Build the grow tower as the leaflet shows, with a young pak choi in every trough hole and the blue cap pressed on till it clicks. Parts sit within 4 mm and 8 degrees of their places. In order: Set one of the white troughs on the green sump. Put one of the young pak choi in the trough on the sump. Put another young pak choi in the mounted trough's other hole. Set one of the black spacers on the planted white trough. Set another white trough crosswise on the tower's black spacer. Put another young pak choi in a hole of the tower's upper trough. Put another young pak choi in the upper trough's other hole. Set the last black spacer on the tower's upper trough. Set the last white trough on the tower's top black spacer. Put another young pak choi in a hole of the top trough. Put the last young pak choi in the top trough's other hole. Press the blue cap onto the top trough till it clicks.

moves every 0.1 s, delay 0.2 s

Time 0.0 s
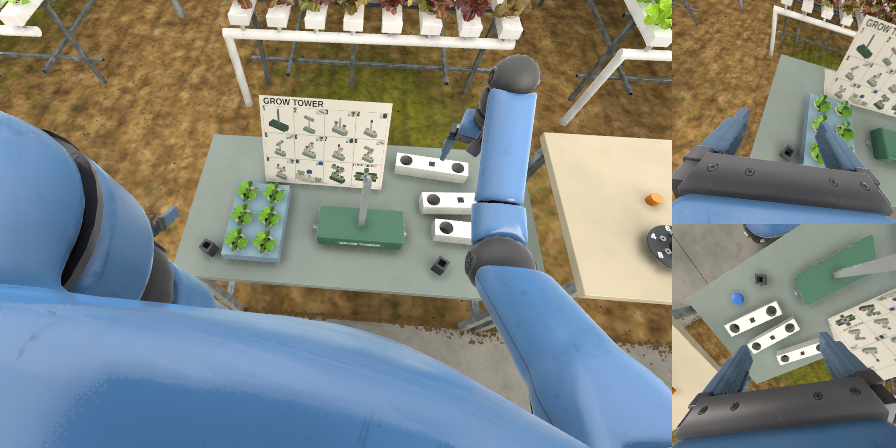C564 R576659367500600500407500536094e564625292 L383690353504563577600496498094e450653268

hold
B501497503
B504489512
B508477525
B511466537
B515457547
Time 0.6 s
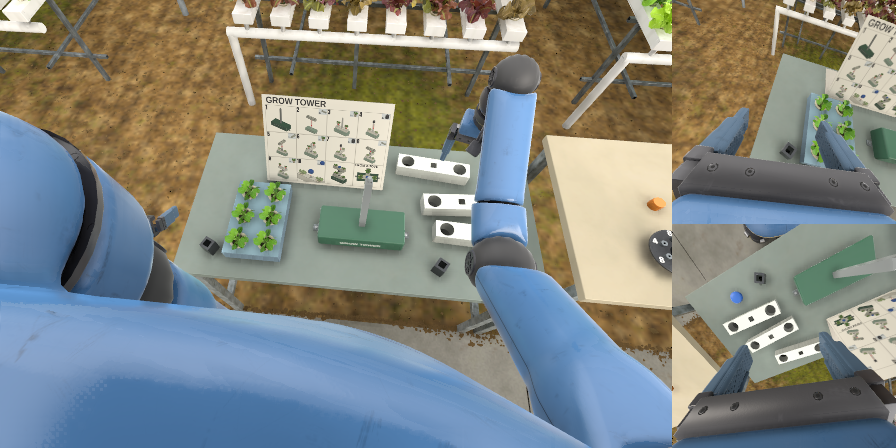C564 R576658367500600500407500536094e565625291 L384691353504563577600495498094e451653269

B518450555
B521445561
B522441565
B523440567
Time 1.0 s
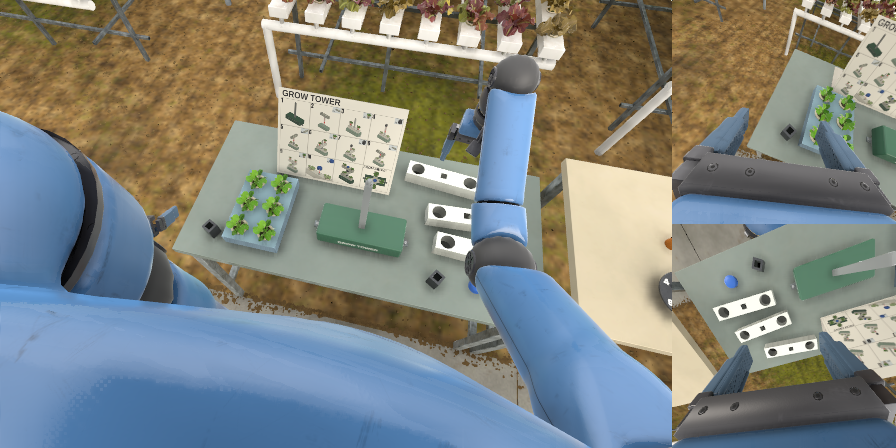C564 R576658367500600500407500536094e562625291 L383690353504563577600495498094e448653270

B523442566
B522445563
B519449557
B516456550
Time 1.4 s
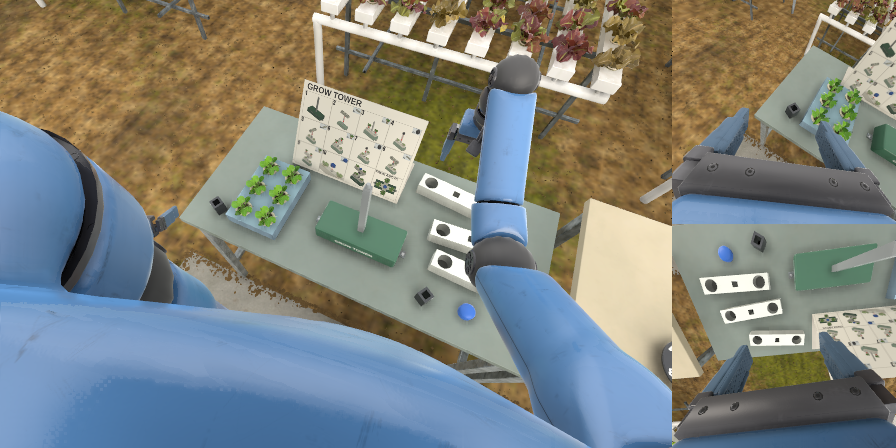C564 R576658367500600500407500536094e562625291 L383690353504563577600496498094e448653270

B513464540
R497499500 B509474530
B505485518
hold
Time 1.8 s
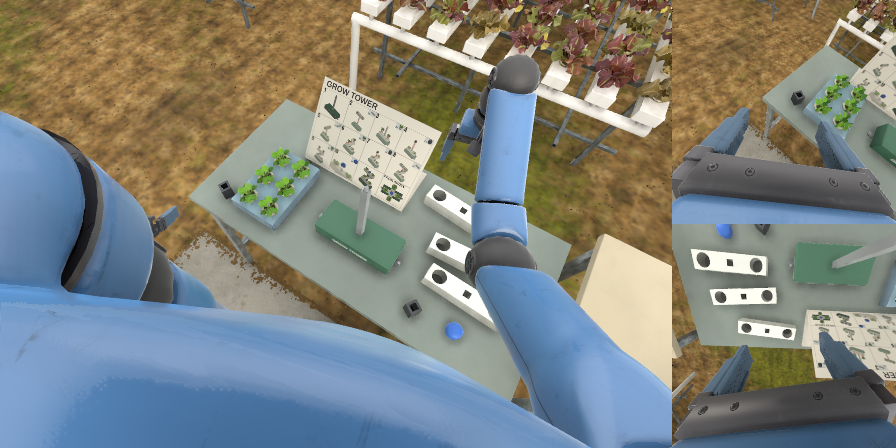C564 R575659367500600500407500536094e562625291 L383690353504563577600496498094e448653269

hold
hold
hold
hold
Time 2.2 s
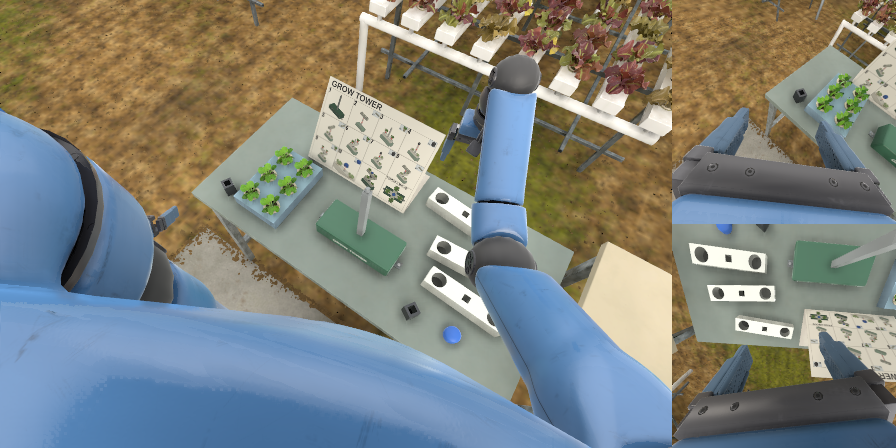C564 R576659367500600500407500536094e564625292 L383690353504563577600496498094e451653268

hold
R502501500 L502500500 B500500500
R500505500e500505500 L500505500e500505500
R498511500e500512500 L498512500e500512500
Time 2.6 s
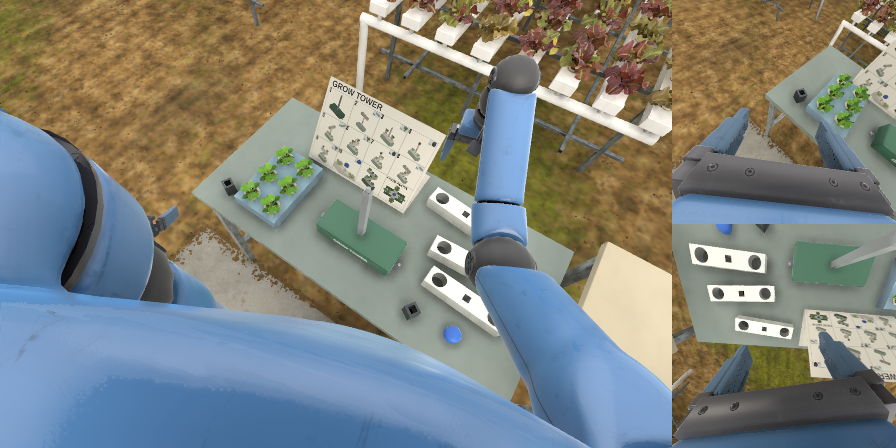C564 R576659367500600500407500536094e564625292 L383690353504563577600496498094e450653268

R498517500e500518500 L498518500e500518500
R499523500e500521499 L500523500e500520500
R501525500e500522499 L501524500e500520500
R501522500e500521499 L501521500e500520500
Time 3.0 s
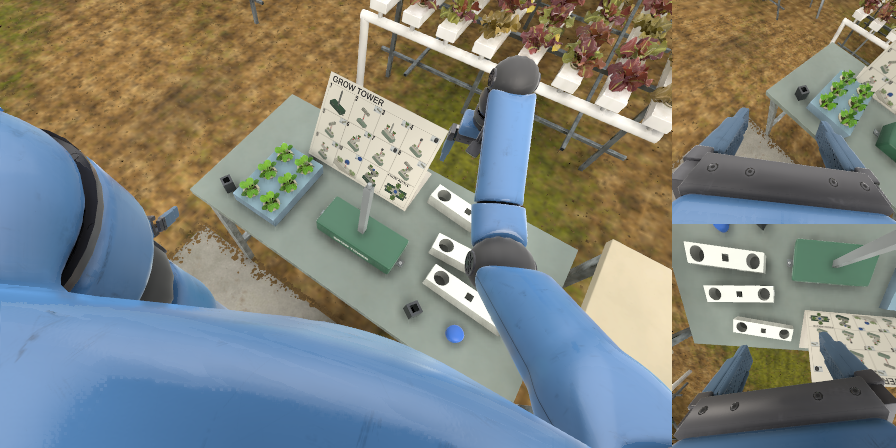C564 R576659367500600500407500536094e565624292 L383691353504563577600495498094e451652268

R501521499e500521500 L500521500e500520500
R500520499e500520500 L500521499e500520500
R499519500e500520500 L500519499e500520500
R499519500e500520500 L500519500e500520500
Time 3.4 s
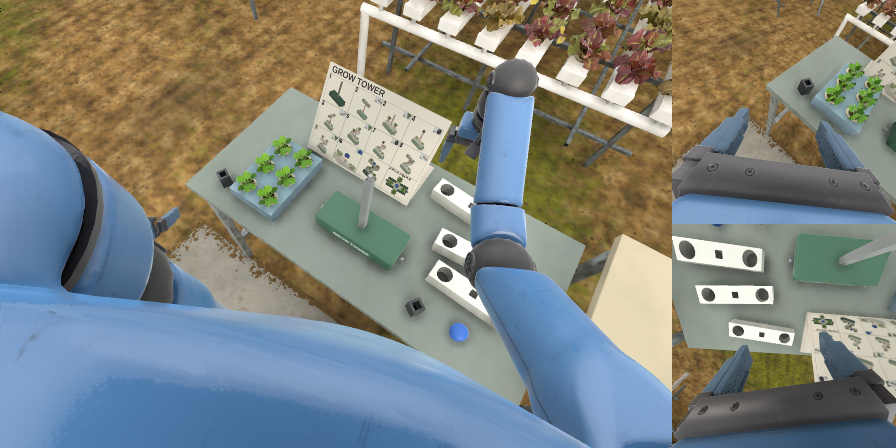C564 R576661367500600500407500536094e564625291 L383692353504563577600496498094e450652268

R500519500e500520500 L500520500e500520500
R501519500e500520500 L500519500e500520500
R501519500e500520500 L500519500e500520500
R500516500e500519501 L500516500e500520500
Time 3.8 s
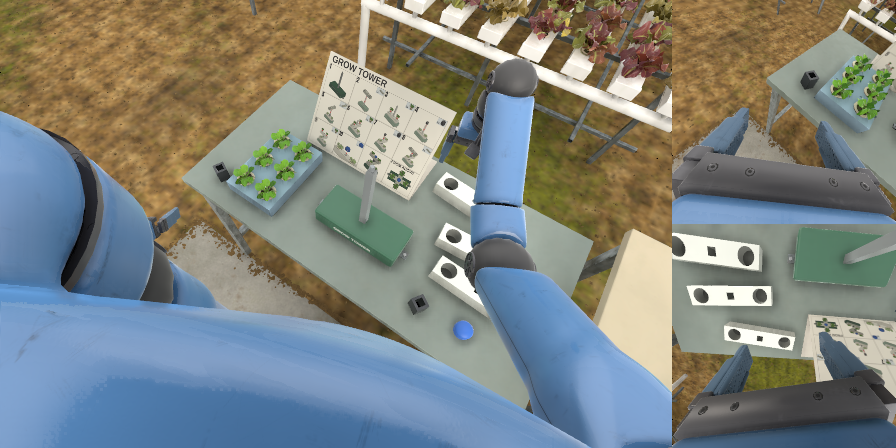C564 R576660367500600500407500536094e564625291 L383692353504563577600496498094e450652268

R499509500e500515502 L500510500e500517500
hold
R500500499
hold
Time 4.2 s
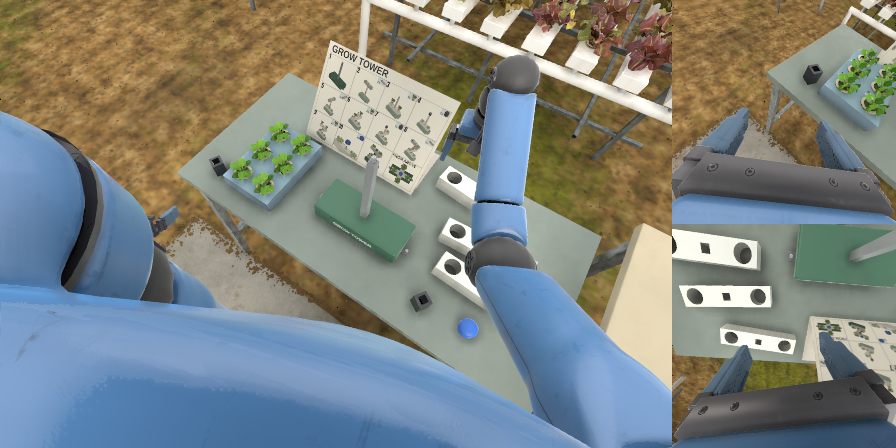C564 R576658367500600500407500536094e564625292 L383690353504563577600495498094e450652268

L500500499
hold
R500501500500501500500 L500500500
R501503500499504501500
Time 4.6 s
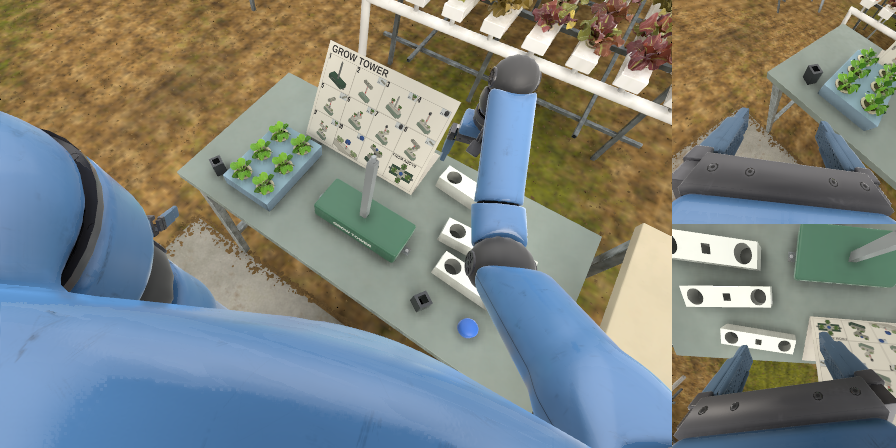C564 R576658367500600500407500536094e564625292 L383690353504563577600496498094e450653268

R502505499497507501500
R504507498495511502500
R506510497495514503500
R508512495495516503500
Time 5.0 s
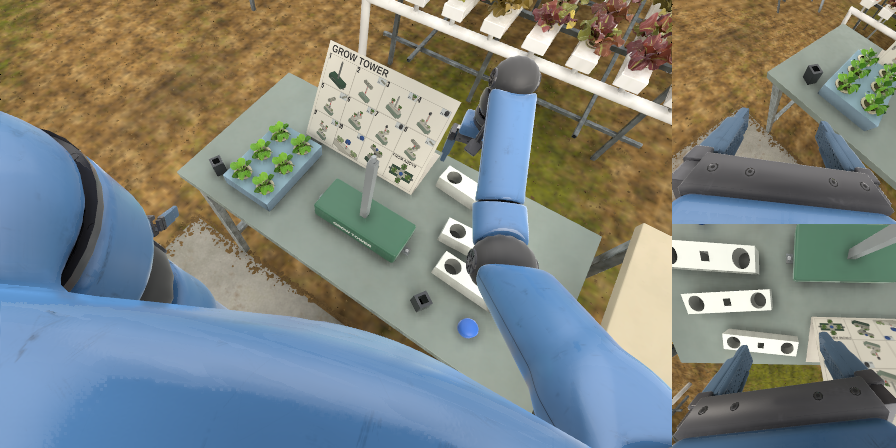C564 R576660366499600497410500543094e565625292 L383690353504563577600496498094e450653268

R508512493494517504500
R509512491495517504500
R510513490495517504496
R511514489495516505500
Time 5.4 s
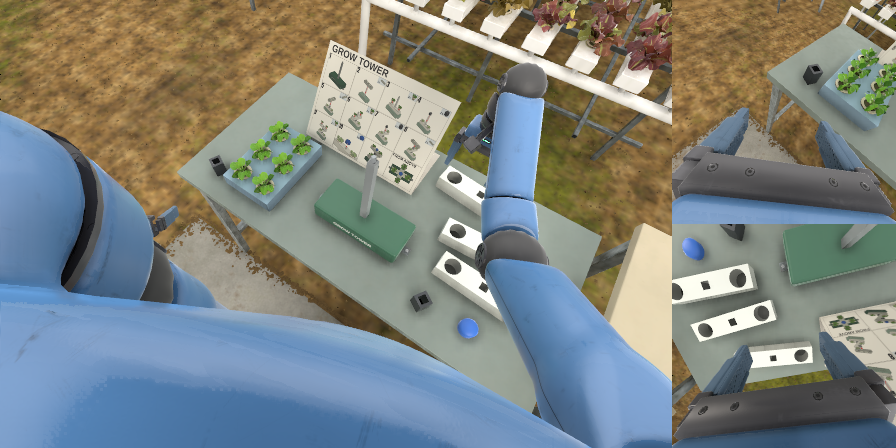C564 R579665364491599490423500564094e568623293 L383690353504563577600496498094e450653268

R512514488496516505494
R512515487497517505500
R513515486497517505500
R514514486497517506500
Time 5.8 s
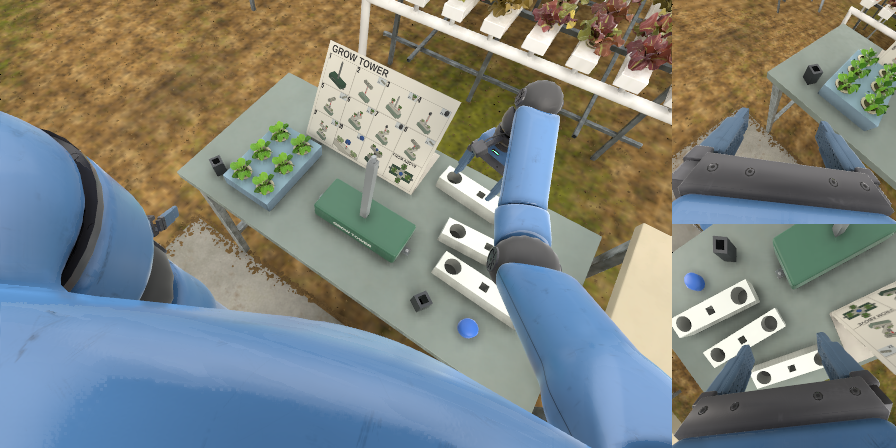C564 R584672359481597486442500581088e573624291 L383690353504563577600496498094e450653268

R514515486497517506496
R514516485498516506500
R515515485498516506500
R515516484498517505500
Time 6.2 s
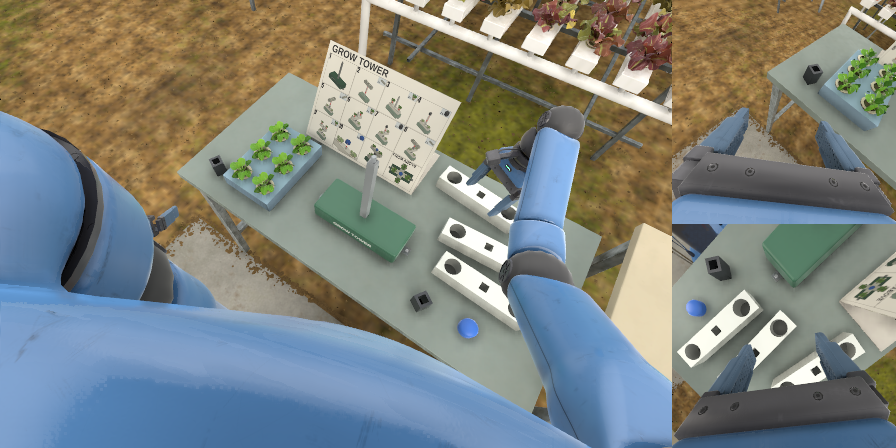C564 R590678353469594489465500594084e578627286 L383690353504563577600496498094e450653268

R516516484499517505496
R516516484499517506500
R516516484500517506500
R516517483500517506500
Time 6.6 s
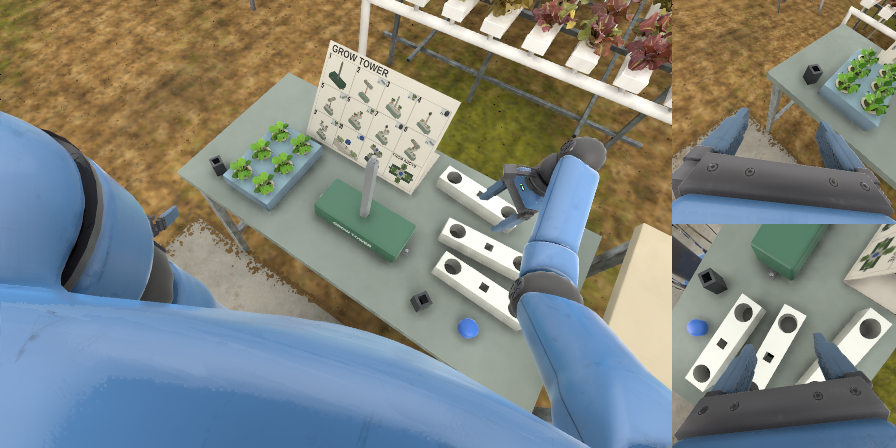C564 R597685346459591496490500600080e582631279 L383690353504563577600496498094e450653268

R517516484501517506500
R517516484501517506500
R517517484501517505500
R517517484501517505500
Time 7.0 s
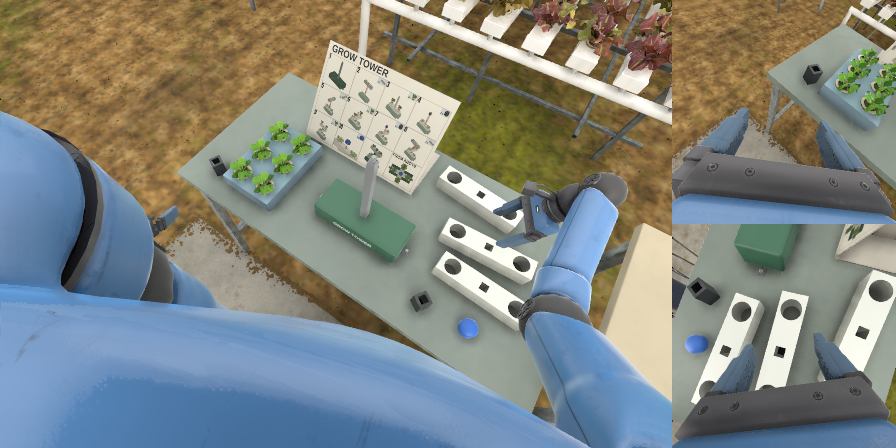C564 R605693339451587508517500599080e586635271 L383690353504563577600496498094e450653268

R517517485502516505500
R516517486502516505500
R513514488502514504500
R510510491502510502500
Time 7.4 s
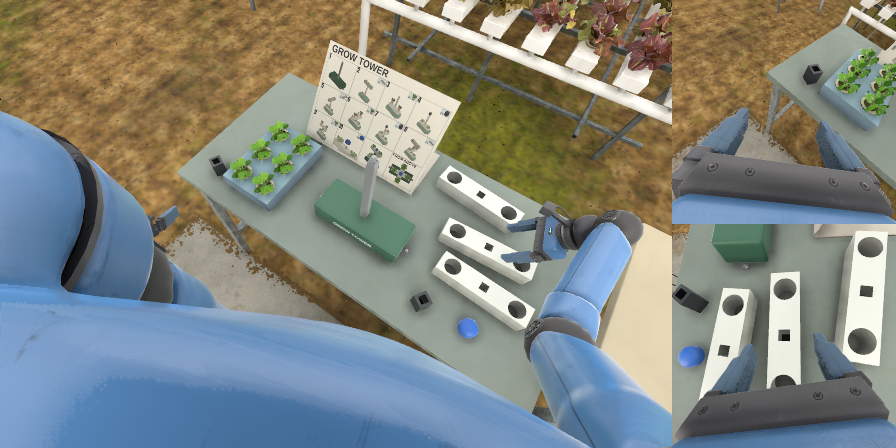C564 R612701332448582523541500591080e588639263 L383690353504563577600496498094e450653268

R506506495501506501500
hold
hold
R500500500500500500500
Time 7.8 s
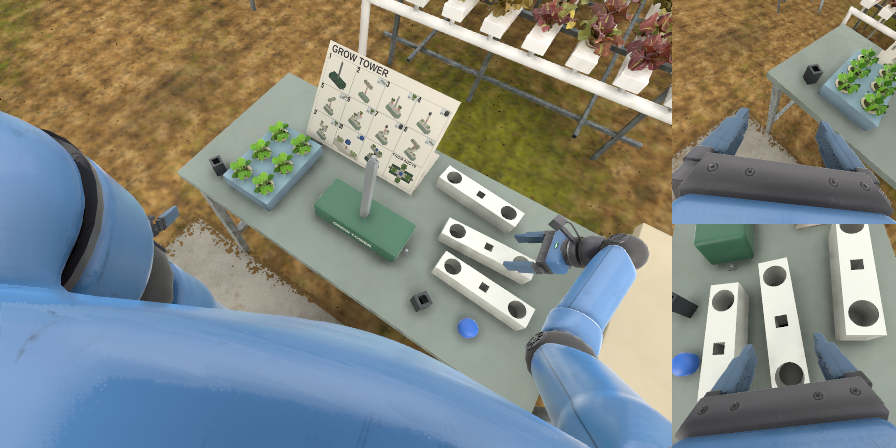C564 R616704329449580532553500585080e588641258 L383690353504563577600496498094e450653268

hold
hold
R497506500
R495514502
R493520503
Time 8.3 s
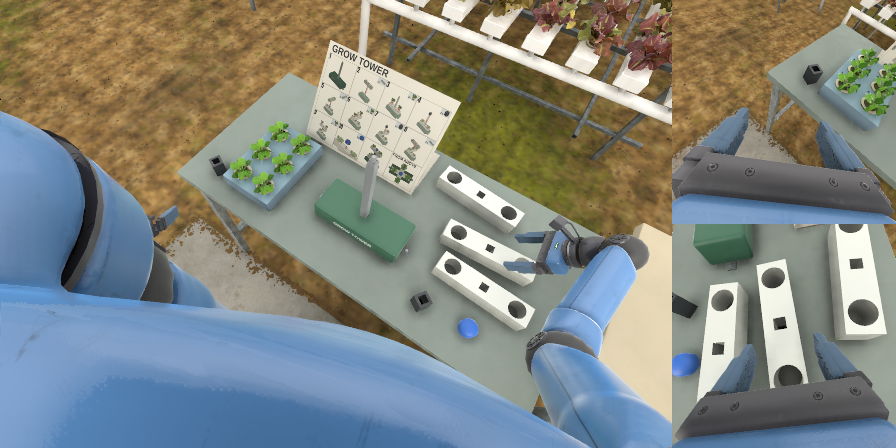C564 R616705329449580532553500585080e588641257 L383690353504563577600496498094e450653268

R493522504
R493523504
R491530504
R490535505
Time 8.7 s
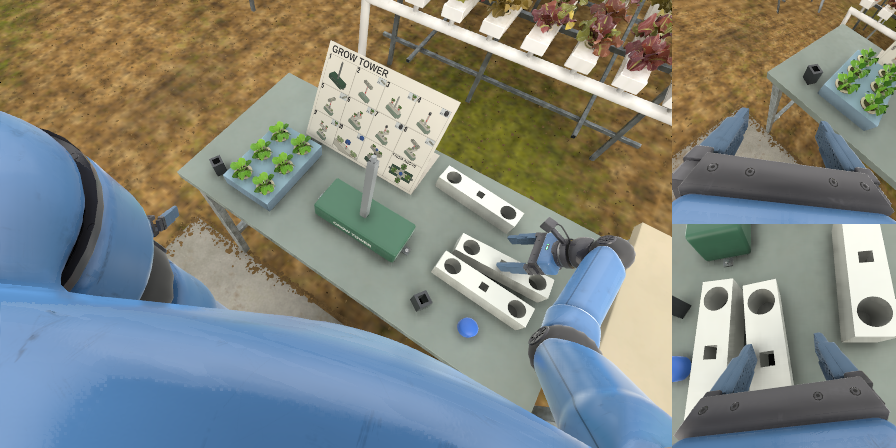C564 R615710331448580531553501585081e590640261 L384691354504563578600495498094e451653269

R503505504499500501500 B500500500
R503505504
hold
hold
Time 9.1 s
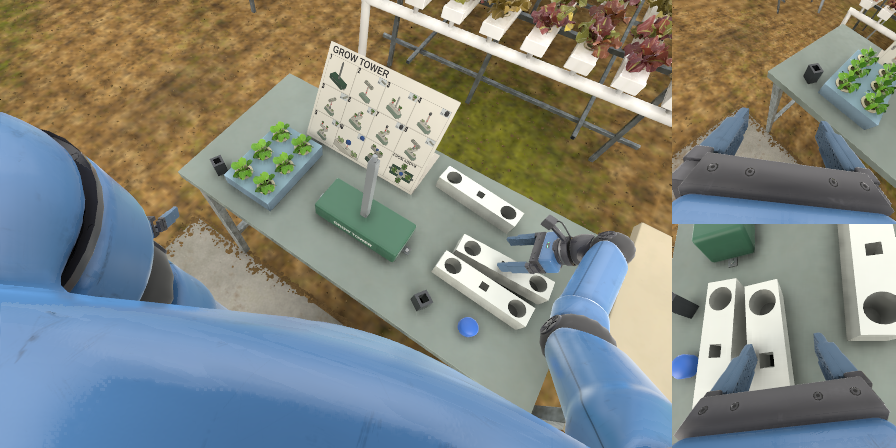C564 R615710331445579527552508585080e593636264 L383691353504563577600495498094e451652269

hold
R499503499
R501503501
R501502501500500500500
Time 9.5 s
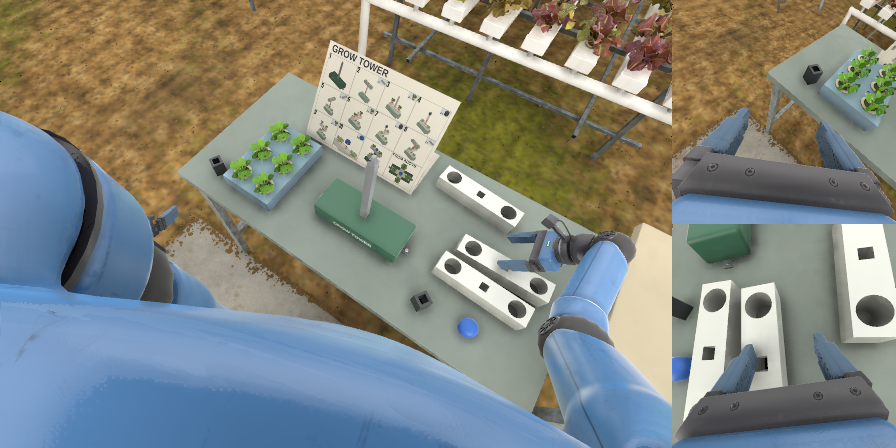C564 R615710332446579529553505585080e593637264 L383690353504563577600495498094e451653269

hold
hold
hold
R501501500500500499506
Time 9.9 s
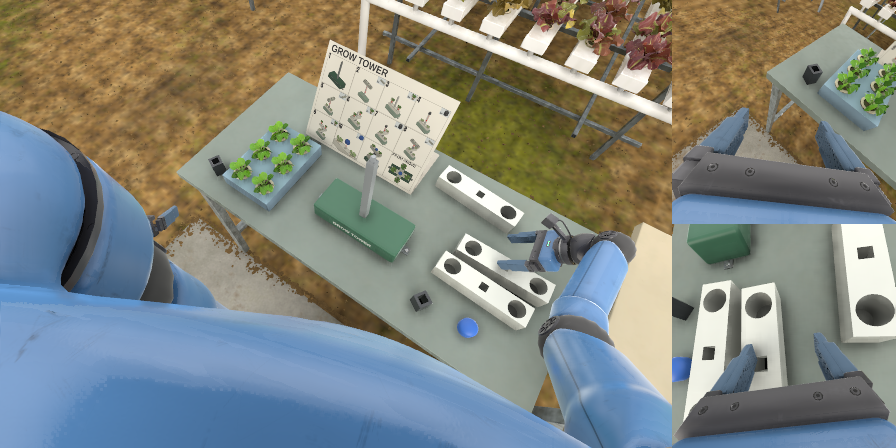C564 R615710331445579528553506585080e592636263 L383690353504563577600496498094e450653268

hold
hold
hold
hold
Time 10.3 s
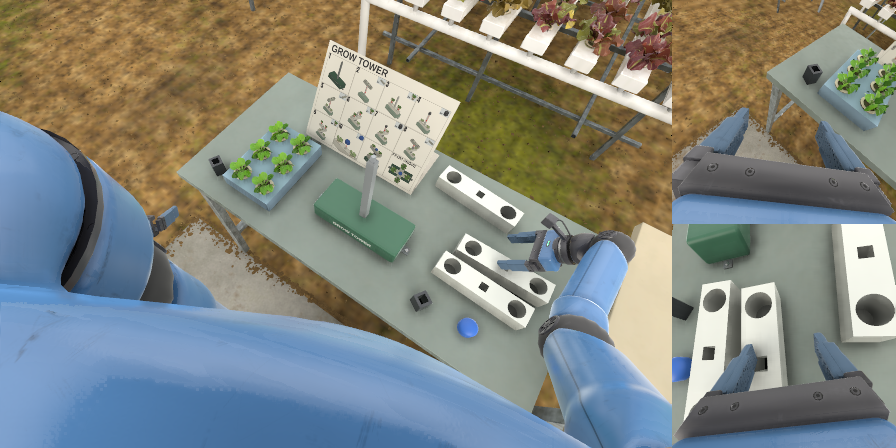C564 R615710331446579528553506585086e592636263 L383690353504563577600496498094e450653268

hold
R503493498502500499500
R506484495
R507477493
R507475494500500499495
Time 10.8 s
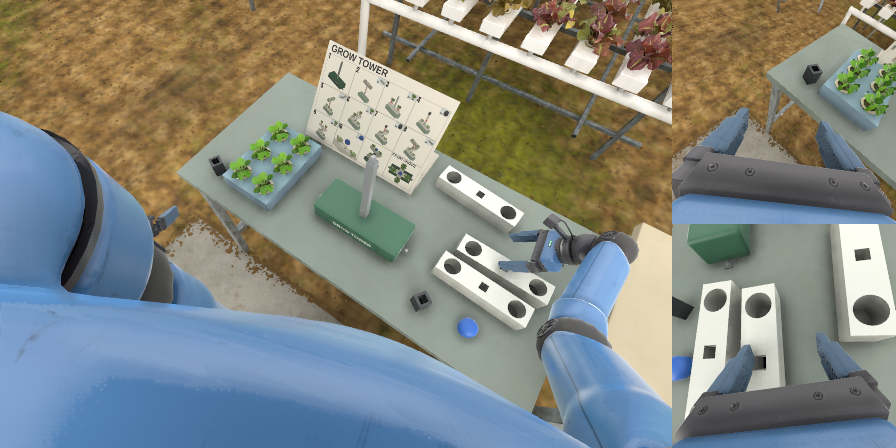C564 R615708330446579529553504585086e591637262 L383690353504563577600496498094e450653268

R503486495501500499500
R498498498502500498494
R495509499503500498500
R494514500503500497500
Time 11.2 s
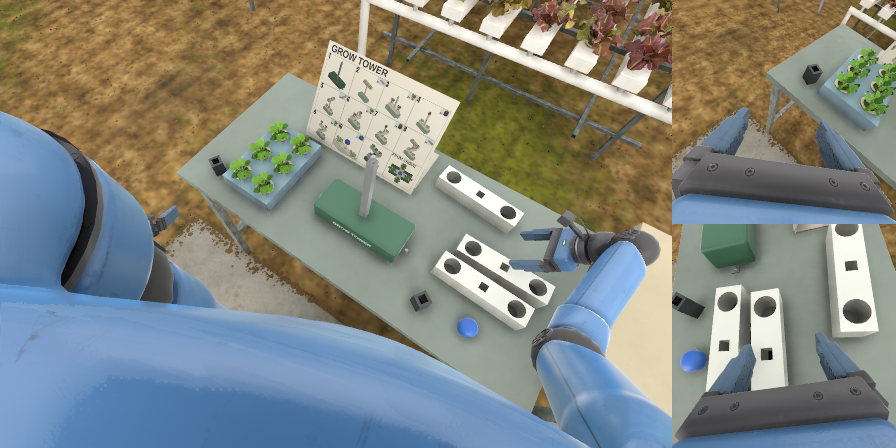C564 R618701328448580531553502585080e590640259 L383690353504563577600496498094e450653268

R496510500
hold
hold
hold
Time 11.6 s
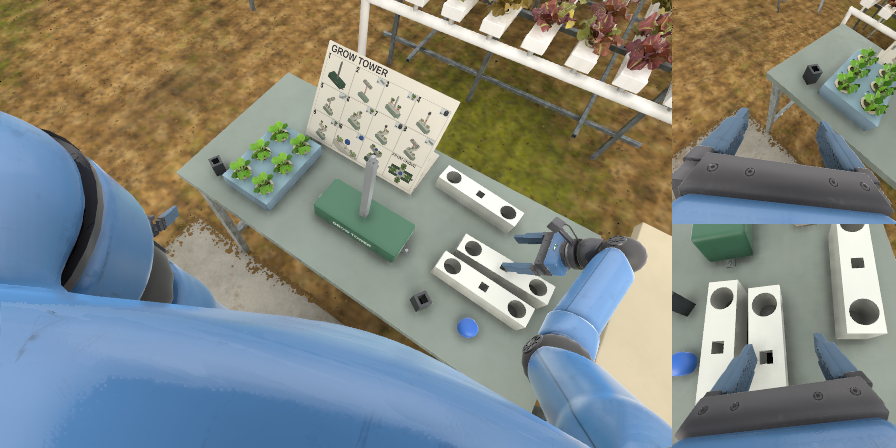C564 R615705328450580533553498585080e587642256 L383690353504563577600496498094e450653268

hold
R501497495
R503493489500501501489
R507491481500502501500
R510492476500503501488
R511497475500504501500
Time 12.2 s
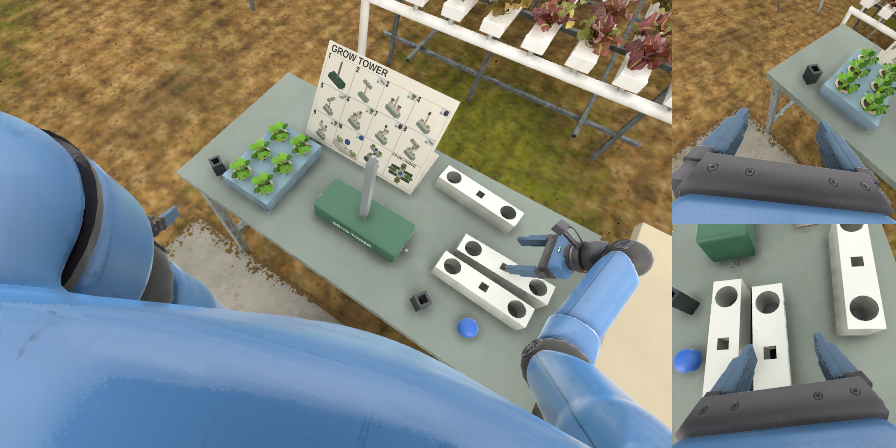C564 R617703325450580534554498584080e586642255 L383690353504563577600496498094e450653268

R511503477499505501500
R509507483
R507508490500501500500
R504505496500501500500
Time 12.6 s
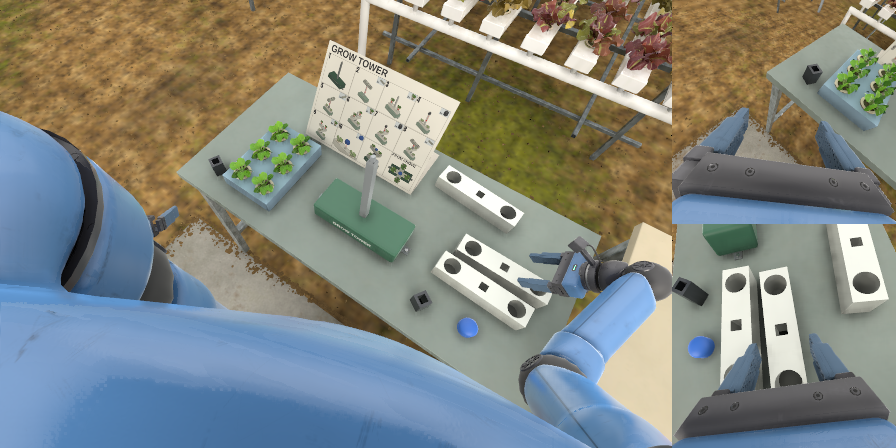C564 R621703315451580536559500581068e585645249 L383690353504563577600496498094e450653268

hold
hold
hold
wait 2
R498507501
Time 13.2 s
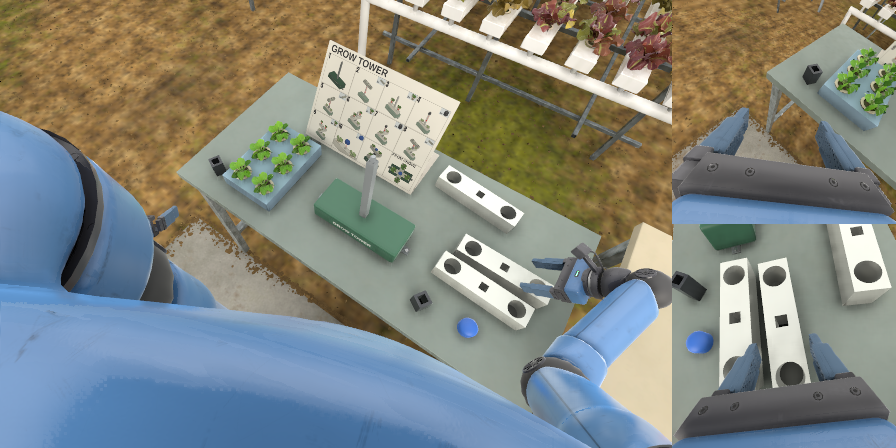C564 R623704313452580537560500580068e585645248 L383690353504563577600496498094e450653268

R496514502
R494519504499499500500
R493522505
R493522505
R495519504
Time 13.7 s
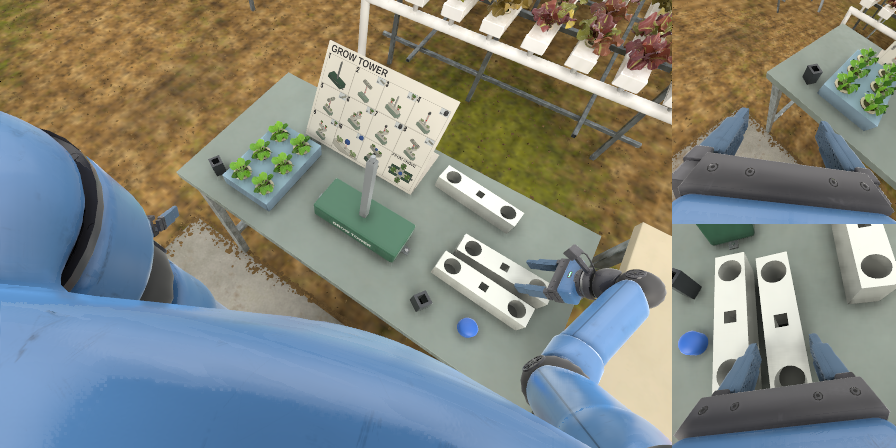C564 R621710314451580536560500580068e586644249 L383690353504563577600496498094e450653268

R496514503
R496510502
R498506501
hold
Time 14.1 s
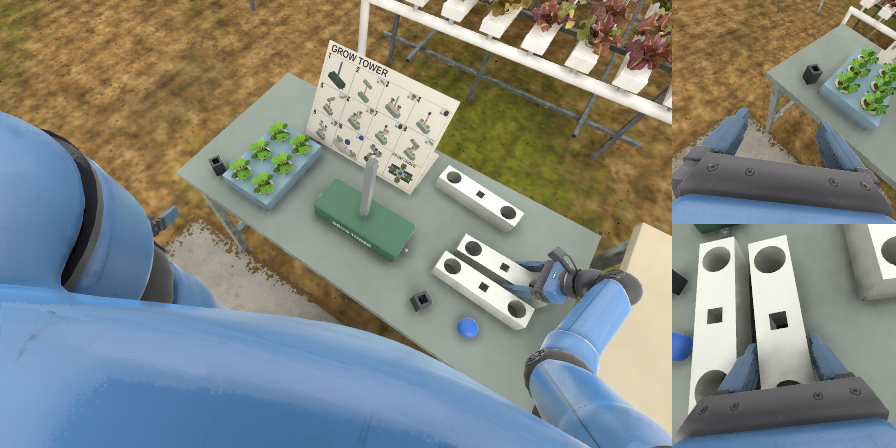C564 R619718316451580535559501581068e587643251 L383690353504563577600496498094e450653268

hold
R500499500500500499460 L500500500
R500499500500500500460
R500500500500500500460
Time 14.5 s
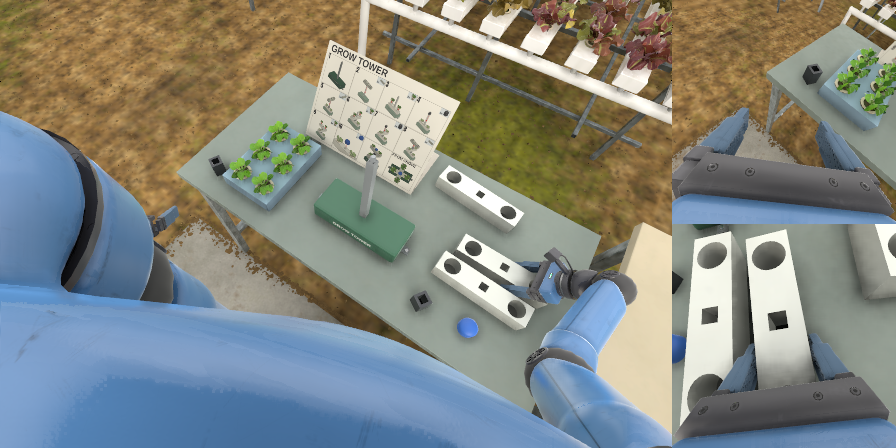C564 R618720316451580536559500580068e587643251 L383690353504563577600496498094e450653268

R500500500500500500460
R500500500500500500490
R500500500500500500490
R500500500500500500490
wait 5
R500490500
R499480503
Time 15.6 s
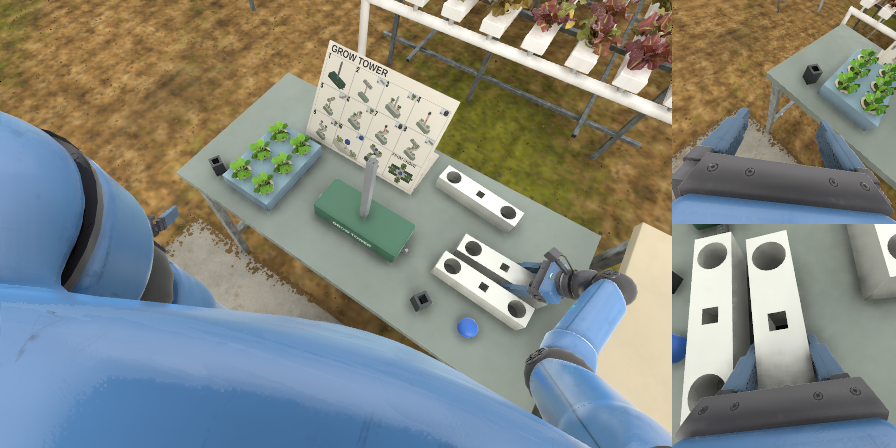C564 R618720316451580536559500581062e587643251 L383690353504563577600496498094e450653268

R495470512
R490463522
R484460529
R478461532
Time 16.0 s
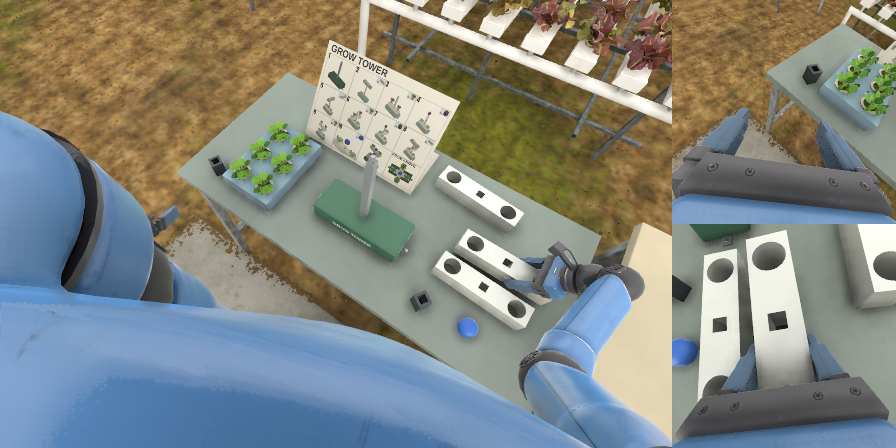C564 R617712319452580535559500580062e584644251 L383690353504563577600496498094e450653268

R473463532
R470464530
R467465528
R466465526
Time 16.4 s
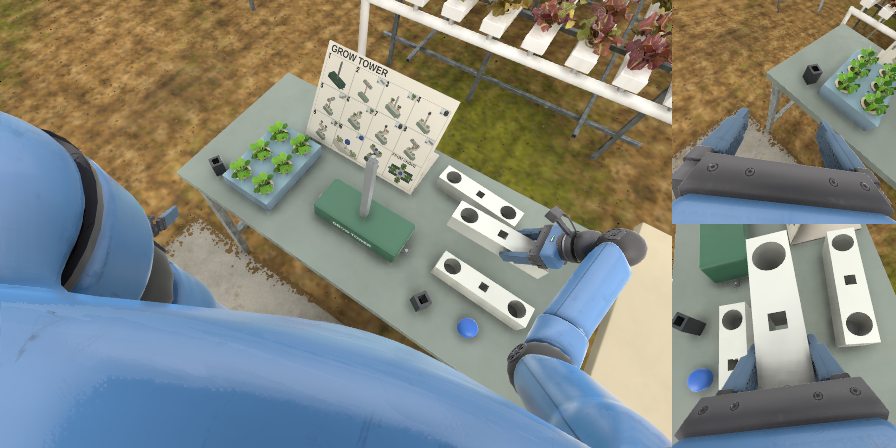C564 R608695332452580535559500580062e581645254 L383690353504563577600496498094e450653268

R465465524
R463465523
R462465522
R462466520
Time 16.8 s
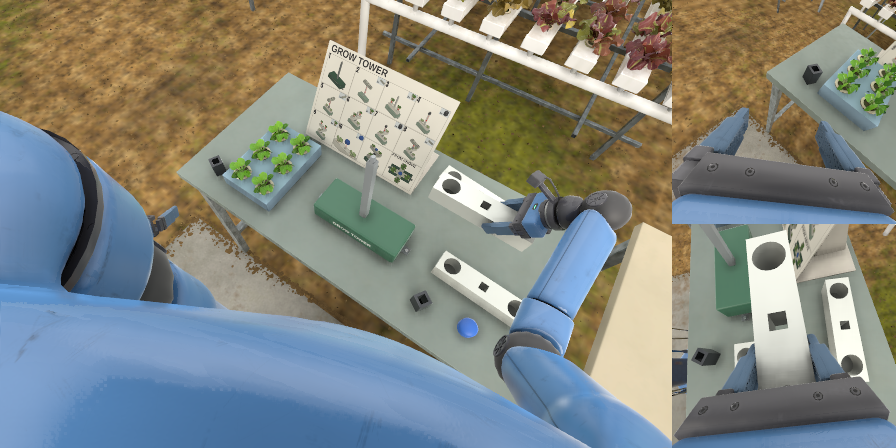C564 R593680344452580535559500580062e576644258 L383690353504563577600496498094e450653268

R462466519501499500500
R461465518
R461465518
R461465518
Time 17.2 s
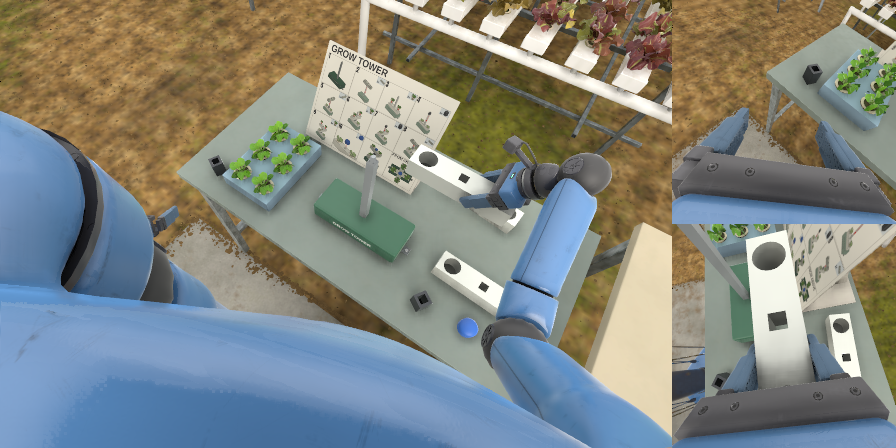C564 R576665353452580535559500581062e572643264 L383690353504563577600496498094e450653268

R461465518
R461465518
R464466518
R468468517
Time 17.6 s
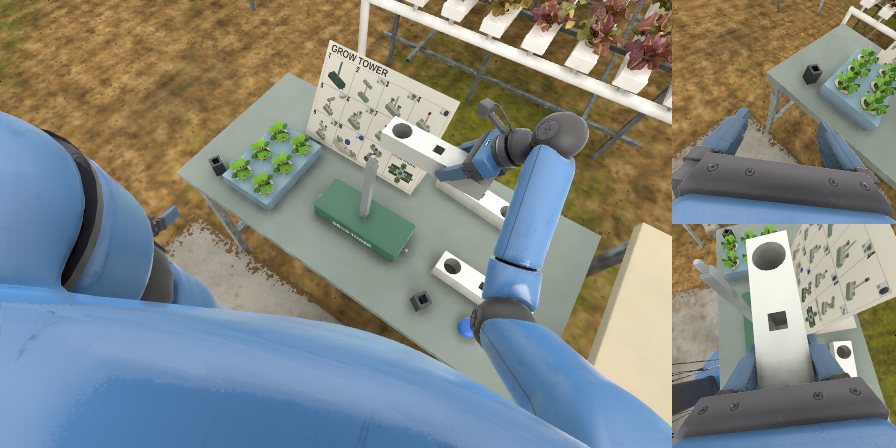C564 R559650361452580535559499581062e567640272 L383690353504563577600496498094e450653268

R476475513
R484483509
R493491504
hold
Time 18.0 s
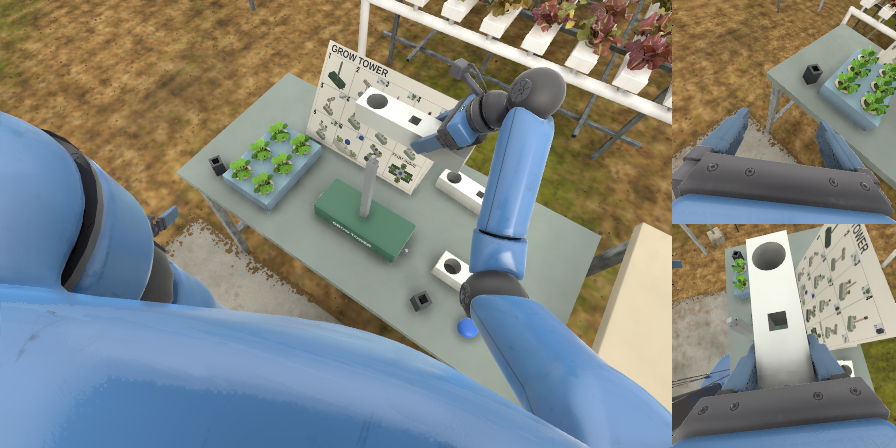C564 R545637368452580535559499581062e563634282 L383690353504563577600496498094e450653268

hold
hold
hold
hold
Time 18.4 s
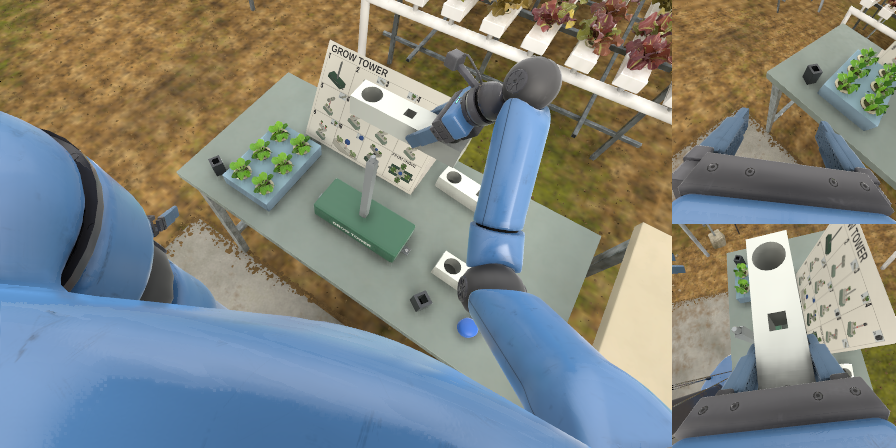C564 R543635370452580535559500581062e562633284 L383690353504563577600496498094e450653268

R500499500500500501500
hold
hold
hold
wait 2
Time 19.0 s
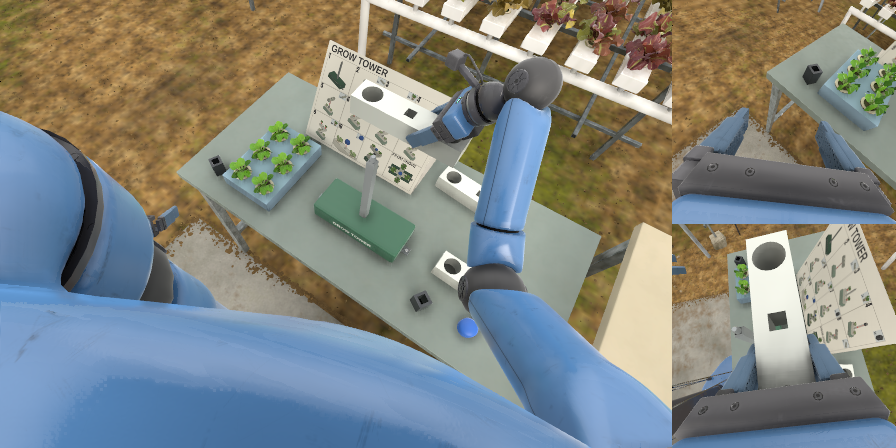C564 R543635370451580535559500581062e563633284 L383690353504563577600496498094e450653268

R499499500
hold
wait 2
R492499493
R484500487
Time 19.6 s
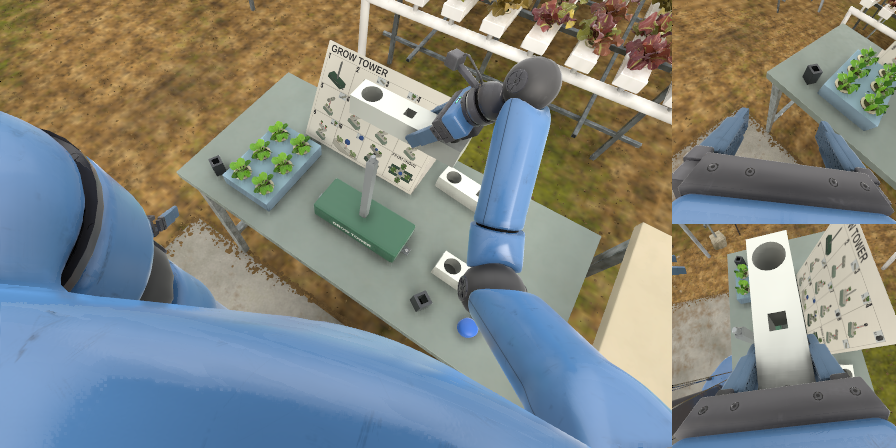C564 R543635370451580535559500581062e562633284 L383690353504563577600496498094e450653268

R478501482
R475500479500499500500
R474501478
R475502480
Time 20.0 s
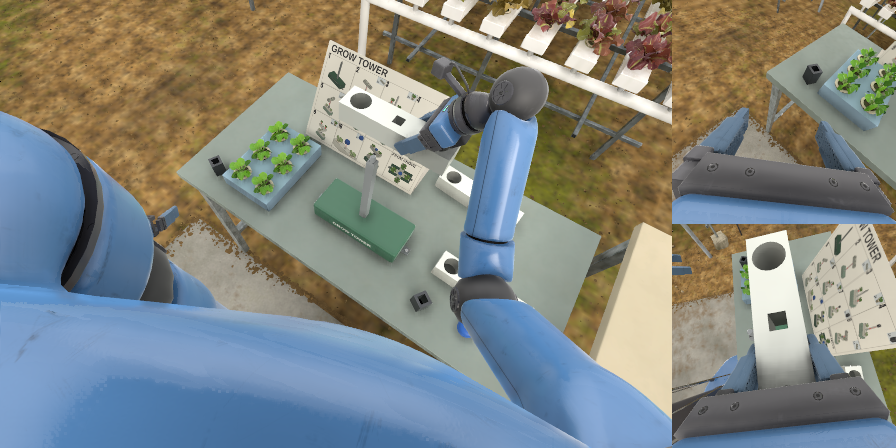C564 R536635364451580535559500581062e559635280 L383690353504563577600496498094e450653268

R480504484
R487507489
R494510495
R499512499
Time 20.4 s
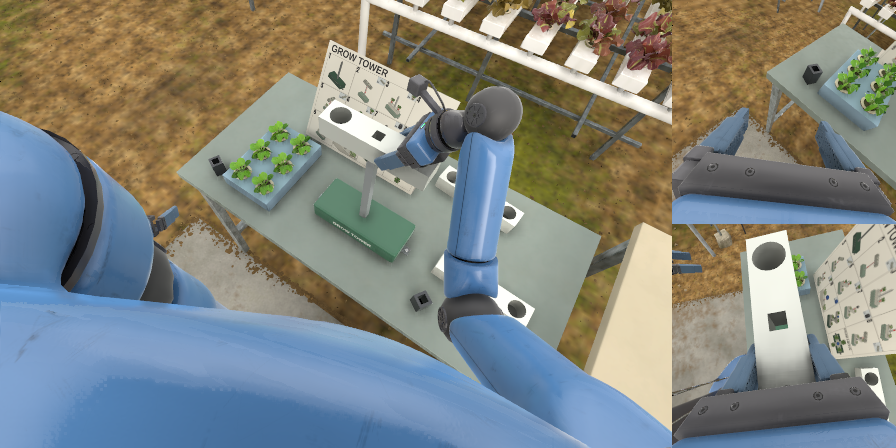C564 R526637356451580535558500581062e555640274 L383690353504563577600496498094e450653268

R500512500
R500512500
R500512499
R500513499
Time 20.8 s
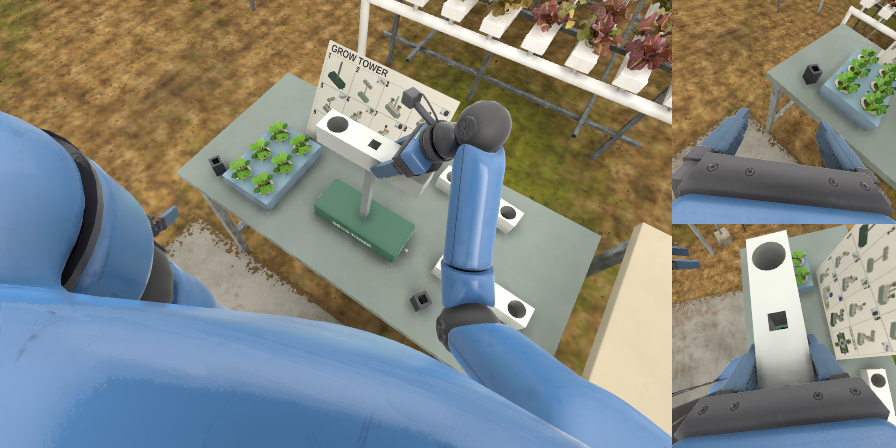C564 R525642355451580535558500581062e554642271 L383690353504563577600496498094e450653268

R500521500
R500528500
R500531500
R500532500
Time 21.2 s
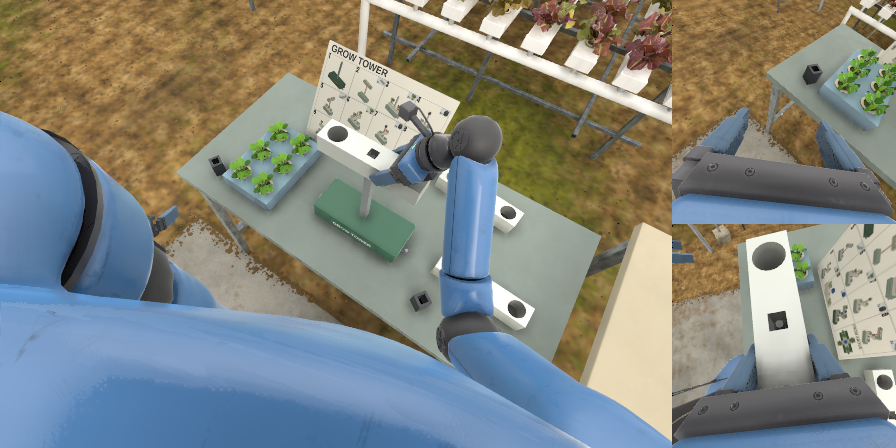C564 R525650356451580535558500581062e554644267 L383690353504563577600496498094e450653268

R500533500
R500533500
R500533499
R500533499
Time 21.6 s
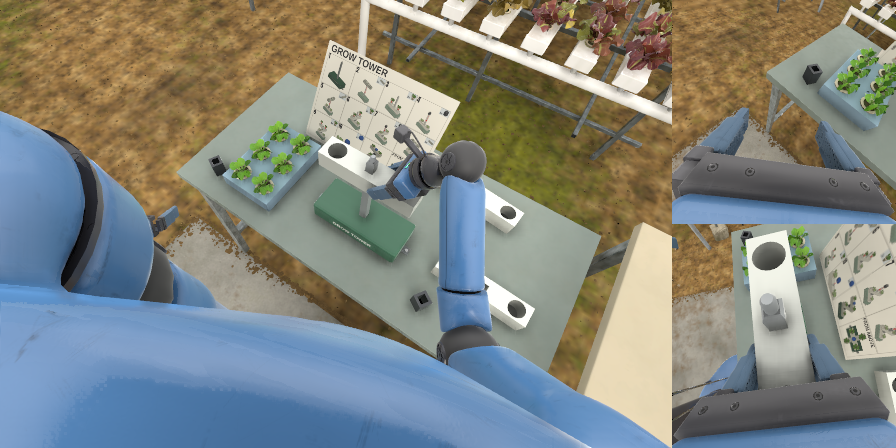C564 R525665356451580535558500581062e554646261 L383690353504563577600496498094e450653268

R500533500
R500532500
R500532499
R500533499
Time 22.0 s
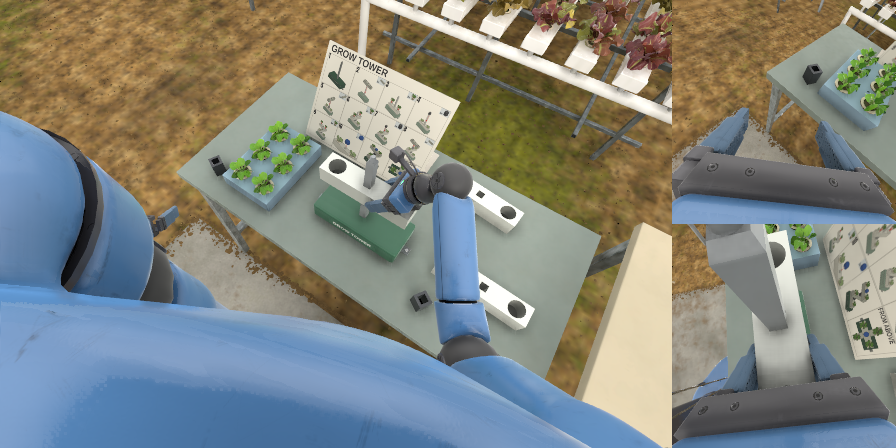C564 R525680356451580535558500581062e554648257 L383690353504563577600496498094e450653268

R500533500
R500531500
R500527500
R500522499
